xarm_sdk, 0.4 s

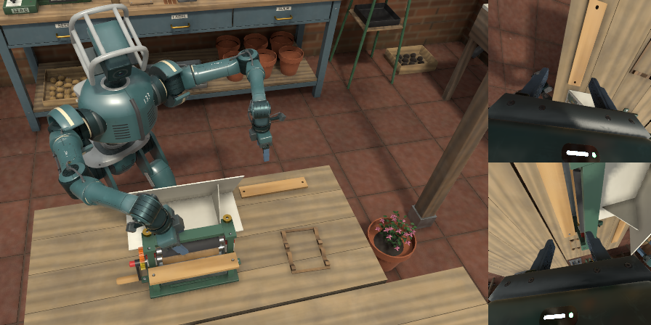R 640 -197 301, 11 38 -92, -87 48 9, 60. L 466 329 186, 6 11 -99, 87 -49 -1, 78. Base. Camera 1230 -590 1372, -47 50 -73, 69 72 5
right.set_servo_cartesian([640.1, -196.8, 301.3, 174.2, 22.9, -121.1])
right.set_gripper_position(464)
left.set_servo_cartesian([465.9, 329.1, 186.3, -179.7, -7.3, 60.4])
left.set_gripper_position(603)
base.move(0.0, 0.0, 0.0)

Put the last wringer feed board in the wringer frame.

right.set_servo_cartesian([551.8, -242.6, 326.4, 177.2, 15.5, -110.2])
left.set_servo_cartesian([512.2, 331.2, 106.6, -180.0, -11.5, 60.4])
base.move(0.1, 0.2, 0.0)
